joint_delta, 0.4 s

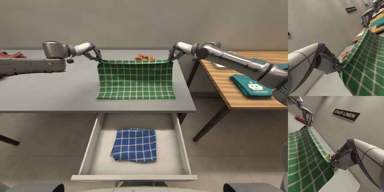R joints 63 60 -59 94 90 -23 -7, 789 -177 991, 34 39 -86, 58 63 52, 0, tips 17 43 135, 26 54 136, 6 54 135, -11 52 131. L joints 80 72 -103 84 31 19 63, 786 294 990, 37 -36 -85, -62 59 -52, 0, tips 17 -41 136, 25 -56 136, 7 -55 136, -11 -52 131. Torso joints 667. Base. Head 0 49. Camera 135 0 1363, 66 0 -75, 0 -100 0

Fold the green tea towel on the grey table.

R508429495386507497455501t503520493i496487495m500495497r500500501 L479422499389520505498500t503477492i497514494m499507497 B500500500 E500500
